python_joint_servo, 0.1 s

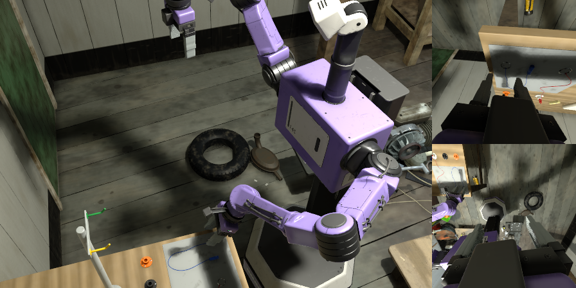R joints 170 32 42 72 74 161 134, 404 -275 547, 0 0 -100, 0 -100 0, 94. L joints 109 30 53 118 42 58 68, 495 55 51, 48 -17 -86, 34 94 0, 48. Torso joints 719. Base. Camera 779 677 1291, -29 -58 -76, -89 46 -1
right.servo_j([2.960, 0.552, 0.731, 1.256, 1.289, 2.810, 2.333])
right.gripper.move(0.094)
left.servo_j([1.907, 0.528, 0.931, 2.060, 0.726, 1.011, 1.179])
left.gripper.move(0.048)
torso.move(0.719)
base.move(0.000, 0.000, 0.000)

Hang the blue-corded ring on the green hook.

left.servo_j([1.859, 0.510, 0.922, 2.023, 0.689, 0.989, 1.204])
left.gripper.move(0.047)
